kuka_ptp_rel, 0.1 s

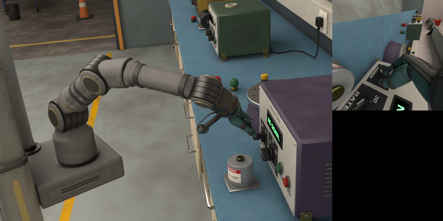R joints 80 45 24 56 32 70 -142, 395 -472 102, 48 -45 -76, 60 80 -9, 5, tips 13 23 104, 14 46 103, 5 36 62. Torso joints 466. Camera -302 -1249 657, 45 79 -42, 84 -53 -10

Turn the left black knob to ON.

PTP_REL {A1 0.01, A2 -0.05, A3 0.01, A4 0.08, A5 0.02, A6 -0.03, A7 -0.02}
GRIP(5.3)
SET_index({index_x -0.3, index_y 5.6, index_z 2.0})
